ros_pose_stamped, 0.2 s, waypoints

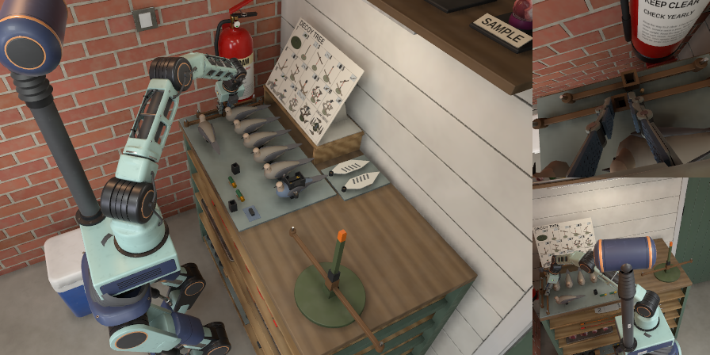R 493 554 49, 0 47 -88, 100 1 0, 25. Base. Camera 35 -785 1092, 30 63 -72, 90 -43 0
pose: {position: {x: 0.4932, y: 0.5543, z: 0.0488}, orientation: {x: -0.684, y: -0.687, z: -0.171, w: 0.174}}
gripper: {position: 0.0251}
base: {forward: 0.0000, left: 0.0000, turn_left: 0.000}

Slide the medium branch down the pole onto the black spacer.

pose: {position: {x: 0.4932, y: 0.5543, z: 0.0778}, orientation: {x: -0.687, y: -0.685, z: -0.172, w: 0.173}}
gripper: {position: 0.0000}
base: {forward: -0.0003, left: -0.0004, turn_left: 0.000}
